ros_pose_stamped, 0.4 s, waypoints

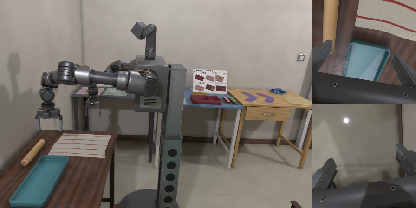R 485 -510 797, 0 0 -100, 100 -4 0, 110. L 609 140 960, 0 0 -100, -100 0 0, 110. Base. Camera 120 1446 1584, -8 -94 -33, -100 6 6
right_pose: {position: {x: 0.4851, y: -0.5098, z: 0.7966}, orientation: {x: 0.720, y: 0.694, z: 0.001, w: 0.001}}
right_gripper: {position: 0.1100}
left_pose: {position: {x: 0.6094, y: 0.1403, z: 0.9603}, orientation: {x: -0.706, y: 0.708, z: 0.001, w: 0.000}}
left_gripper: {position: 0.1100}
base: {forward: 0.0000, left: 0.0000, turn_left: 0.000}

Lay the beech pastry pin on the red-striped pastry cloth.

right_pose: {position: {x: 0.4849, y: -0.5101, z: 0.7282}, orientation: {x: 0.720, y: 0.694, z: 0.002, w: 0.001}}
left_pose: {position: {x: 0.6094, y: 0.1404, z: 0.8921}, orientation: {x: -0.706, y: 0.708, z: 0.000, w: 0.000}}
